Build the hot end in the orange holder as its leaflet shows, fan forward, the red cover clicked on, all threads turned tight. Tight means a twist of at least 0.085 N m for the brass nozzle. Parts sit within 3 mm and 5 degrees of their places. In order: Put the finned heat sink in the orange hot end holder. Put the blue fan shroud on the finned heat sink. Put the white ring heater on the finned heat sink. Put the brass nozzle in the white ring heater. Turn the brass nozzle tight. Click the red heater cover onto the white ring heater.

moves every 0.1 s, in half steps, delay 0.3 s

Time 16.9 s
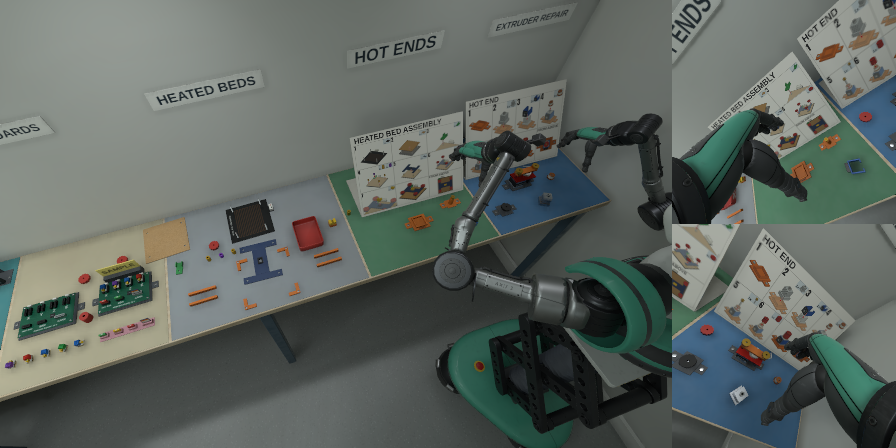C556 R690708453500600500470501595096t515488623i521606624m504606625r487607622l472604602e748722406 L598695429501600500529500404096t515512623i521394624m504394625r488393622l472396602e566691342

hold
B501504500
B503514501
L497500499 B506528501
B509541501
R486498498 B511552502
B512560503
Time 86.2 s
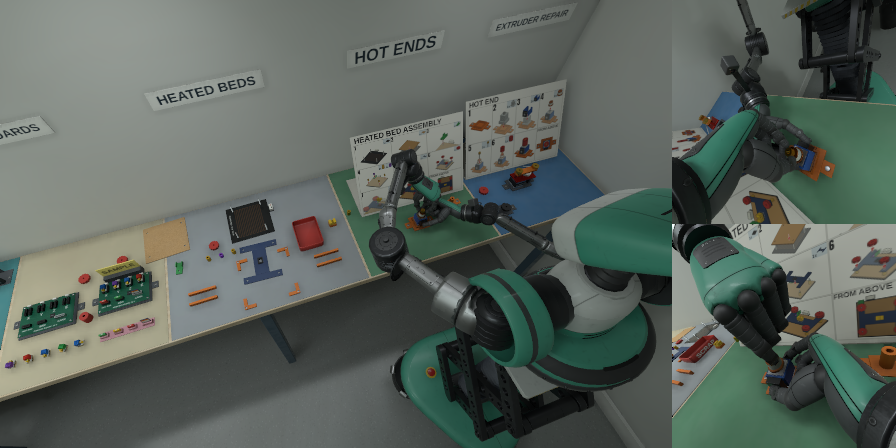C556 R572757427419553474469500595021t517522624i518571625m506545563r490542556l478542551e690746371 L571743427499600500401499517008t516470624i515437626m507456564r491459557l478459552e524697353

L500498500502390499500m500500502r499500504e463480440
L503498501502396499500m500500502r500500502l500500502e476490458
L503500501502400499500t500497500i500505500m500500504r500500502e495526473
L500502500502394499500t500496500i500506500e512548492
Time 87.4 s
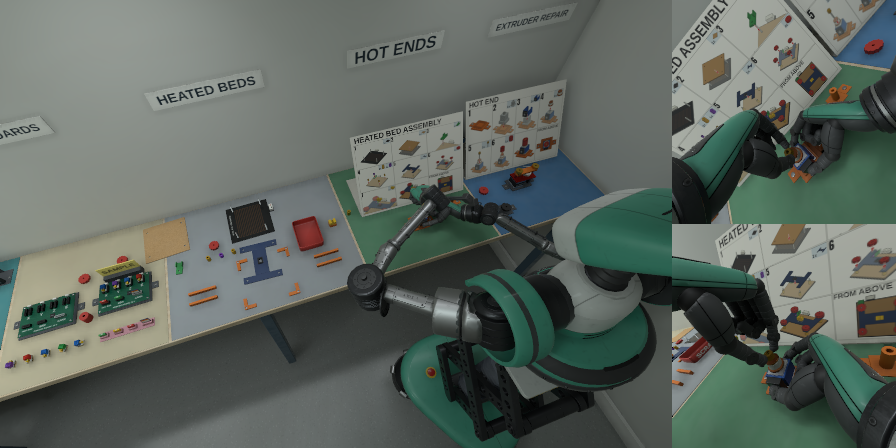C556 R572757427419553474469500595021t517522624i518571625m506545563r490542556l478542551e690746371 L571743427501600501499501400002t515466625i516442626m507457574r490460566l479460559e515702337

L500502500498586501500t502482494m500500497l501499498
L500500500500604500500t504482494m500500497r500500497l500500498
L498500501499606498500
L498500501499608498500m500500497r500499497l500500498
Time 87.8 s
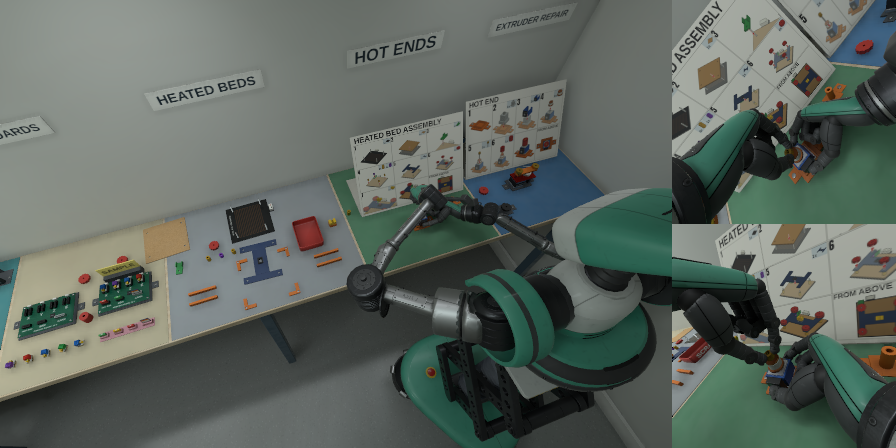C556 R572757427419553474469500595021t517522624i518571625m506545563r490542556l478542551e690746371 L571743427500600500477500403000t514465624i519444626m507456570r490460562l479460556e514701335

L500500500499610498500
L500500500499614498500
L500502500499616498500t504482494m500499498r500499498l500499498
L500502500499618498500e564484591
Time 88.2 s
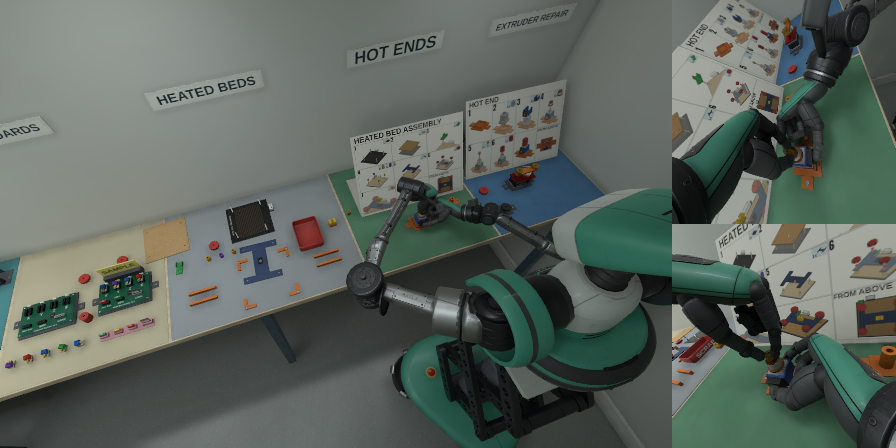C556 R572757427419553474469500595021t517522624i518571625m506545563r490542556l478542551e690746371 L571743427500600500417500444000t515465624i519444626m507456566r490459559l479460554e517701341

L500502500500618500500
L500502500498618501500i501518493m500499499r499499499l500499499
L500502500498616501500t503483494i501517493e585464578
L500500500498586501500t501492498i500507498r500499500
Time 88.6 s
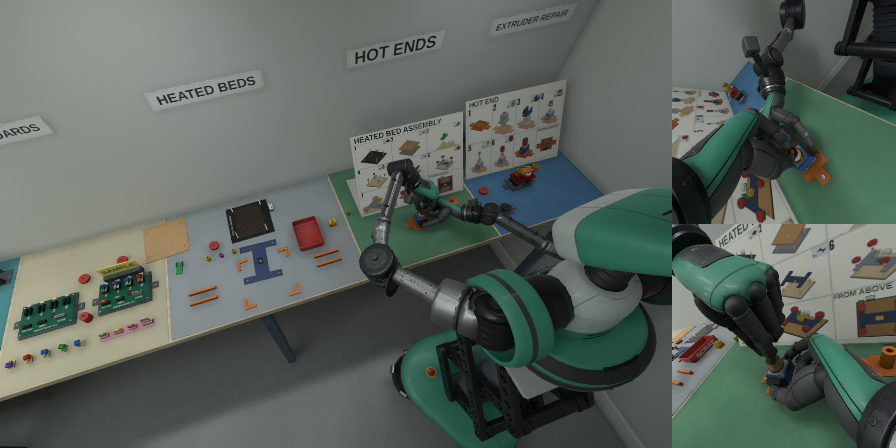C556 R572757427419553474469500595021t517522624i518571625m506545563r490542556l478542551e690746371 L571743427501600501402501522001t516465624i518444626m507456564r490458557l478459552e529699358

L500500500499544503500t499500500i500499500m500501501r501501500l500501500
Lt499501500
Lt499502500i500499500
L500502500498468501500t499502500i500498500
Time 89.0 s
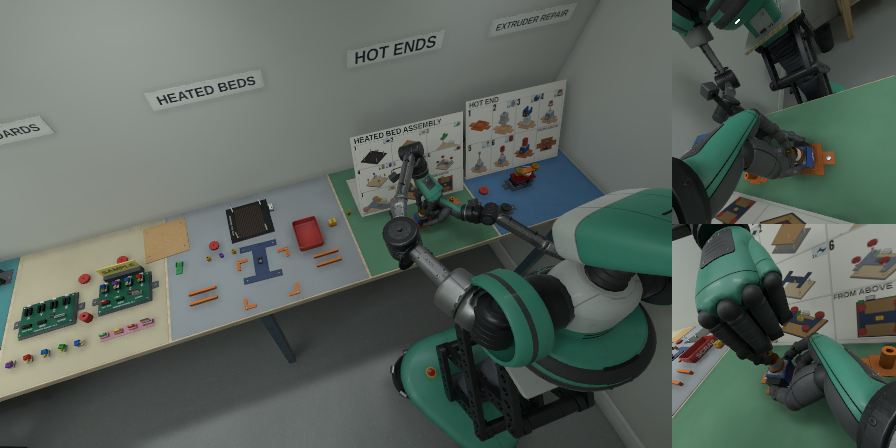C556 R572757427419553474469500595021t517522624i518571625m506545563r490542556l478542551e690746371 L571743427501600501437500578002t517466624i518443626m507455563r490458556l478458551e541694369

L501502502500422500500t500504500i500496500e442514457
L498500501500392500500i500497499
L497498499500382500500t500502500i500497500m500500501r500500502l501500501
L497498499499382498500t499499500i498498500m500501505l501501503e419514411
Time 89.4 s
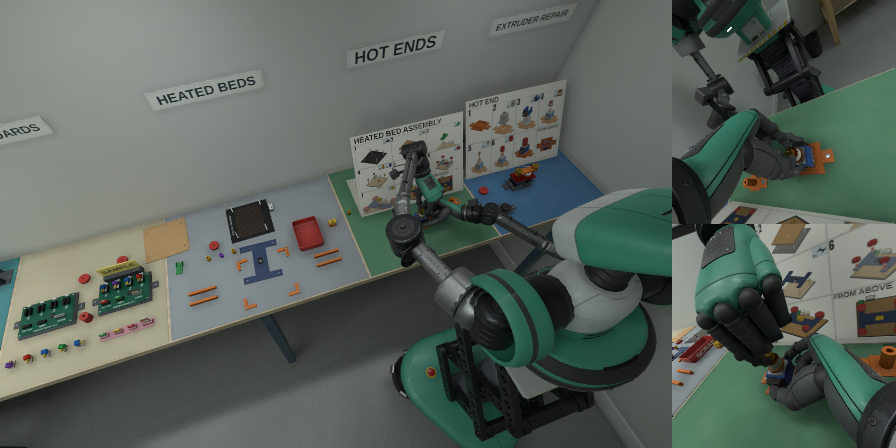C556 R572757427419553474469500595021t517522624i518571625m506545563r490542556l478542551e690746371 L571743427500600500428500570006t516469625i518440626m507456564r491459556l478459551e536695366

L500498500501382497500t499499500m500501507r499501506
L501498502502384499500t499499500i498499500m500501507r499501504l500501506
L500498500502384499500i498499500m499500505
L500498500502388499500r500500502
